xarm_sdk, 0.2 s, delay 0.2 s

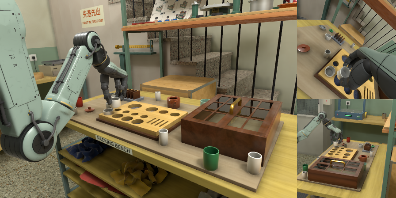R 475 37 116, 0 1 -100, 100 -5 0, 39, tips 20 26 149, 31 83 150, 9 84 150, -13 51 67. Base. Camera -151 -499 351, 82 49 -29, 50 -87 -5
arm.set_servo_cartesian([475.1, 36.9, 116.5, 179.9, -0.3, 87.1])
arm.set_gripper_position(286)
arm.move_thumb(19.7, 25.6, 148.8)
arm.move_index(31.3, 83.5, 149.9)
arm.move_middle(8.6, 83.6, 150.2)
arm.move_ring(-13.4, 51.0, 67.2)
base.move(0.0, 0.0, 0.0)

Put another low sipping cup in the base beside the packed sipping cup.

arm.set_servo_cartesian([467.1, 26.6, 86.1, 180.0, 0.1, 86.0])
arm.set_gripper_position(176)
arm.move_thumb(20.3, 35.5, 147.1)
arm.move_index(30.3, 78.5, 148.8)
arm.move_middle(8.4, 78.4, 148.3)
arm.move_ring(-13.4, 51.1, 67.1)
